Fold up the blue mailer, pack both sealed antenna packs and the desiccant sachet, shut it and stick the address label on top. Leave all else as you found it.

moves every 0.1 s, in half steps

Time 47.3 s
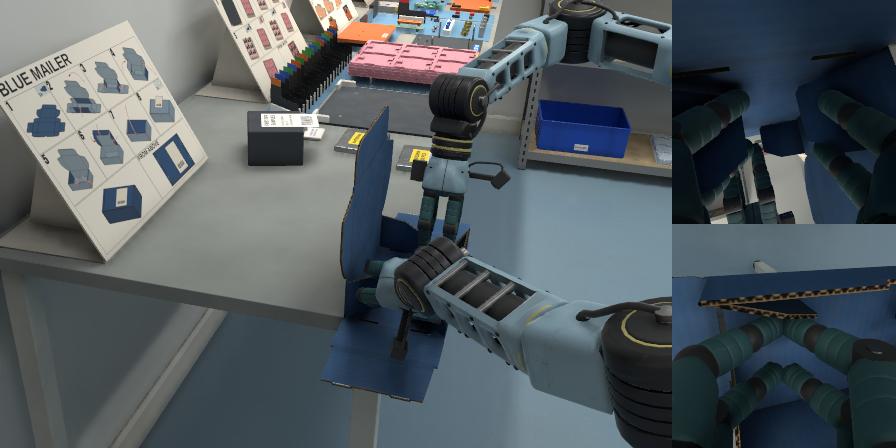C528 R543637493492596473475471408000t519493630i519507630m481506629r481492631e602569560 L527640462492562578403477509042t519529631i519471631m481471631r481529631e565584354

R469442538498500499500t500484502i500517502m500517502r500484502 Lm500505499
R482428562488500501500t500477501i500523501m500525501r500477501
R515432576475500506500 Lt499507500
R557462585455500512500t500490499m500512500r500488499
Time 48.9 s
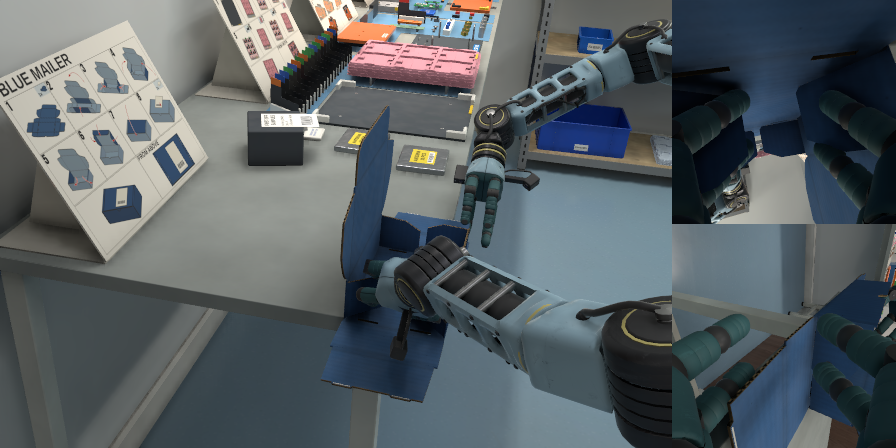C528 R564645521477550416487413452041t519471631i519528631m481528631r481471632e643581576 L527640462492562578403477509042t519529631i519471631m481471631r481529631e565584354

hold
hold
hold
R501484498 L499512497t500506500m500505499r500499500
R498470499
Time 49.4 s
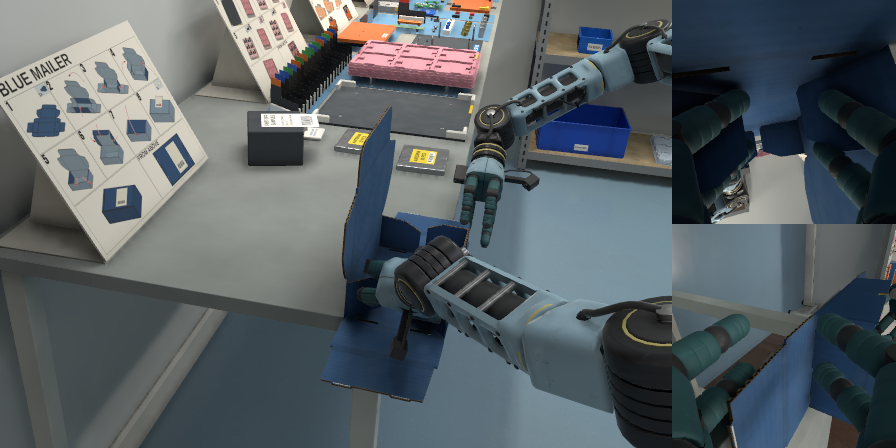C528 R564644521477550416487413452041t519471631i519528631m481528631r481471632e643581576 L527640462492562578403477509042t519529632i519471631m481471631r481529631e565584354

R494456499
R484454501
R464458501503500499500r500501499e478488501
R441466503508500497500 Lm500504499
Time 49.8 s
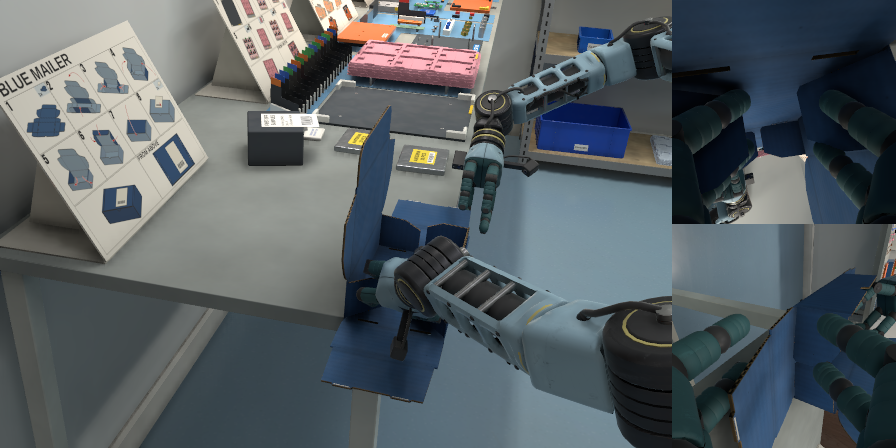C528 R562637522477550417486414452041t519471631i519528631m481528631r481470632e644579576 L527640462492562578403477509042t519530631i519471631m481471631r481529631e565584354

R421474503512500497500 Li500484500
R410478498518500495500r500503499 L499514497r500499500
R415476478531500490500r500503500
R429470453548500487500i500498500m500499500r500502500 L499514497498500499500
